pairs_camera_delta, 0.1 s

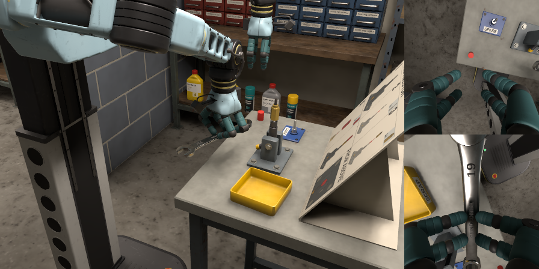R 52 8 966, 1 86 50, -63 -39 68, 10, tips 19 -13 107, 19 13 107, -19 12 107, -19 -13 107. L 164 -212 1116, 1 86 50, -26 49 -83, 32, tips 19 24 131, 19 -24 131, -19 -24 131, -19 24 131. Base. Camera 575, -1 -86 -51

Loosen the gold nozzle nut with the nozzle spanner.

R: position x=-13 y=-6 z=-9 rotation rx=+0.2 ry=+19.8 rz=+11.7 grip=-10 thumb thumb_x=+0 thumb_y=+9 thumb_z=-6 index index_x=+0 index_y=-15 index_z=-12 middle middle_x=+0 middle_y=-14 middle_z=-11 ring ring_x=+0 ring_y=+14 ring_z=-11 | L: position x=+0 y=+0 z=+0 grip=-1 thumb thumb_x=+0 thumb_y=+0 thumb_z=+0 index index_x=+0 index_y=+0 index_z=+0 middle middle_x=+0 middle_y=+0 middle_z=+0 ring ring_x=+0 ring_y=+0 ring_z=+0 | base forward=+0 left=+0 turn_left=+0.0
